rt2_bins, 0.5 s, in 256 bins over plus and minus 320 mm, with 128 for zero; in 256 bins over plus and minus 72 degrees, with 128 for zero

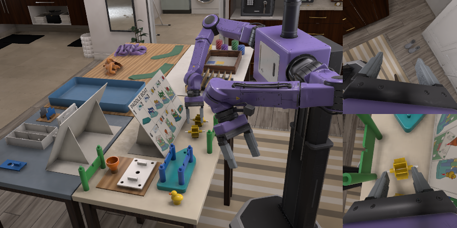R 420 -160 81, 9 50 -86, 98 -19 0, 56. L 408 498 334, -23 52 -82, 91 42 1, 80. Base. Camera 702 1267 963, -10 -86 -50, -99 16 -7

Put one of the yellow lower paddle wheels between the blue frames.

0 129 131 118 127 128 129 104 128 128 128 128 128 128 37 128 128 128
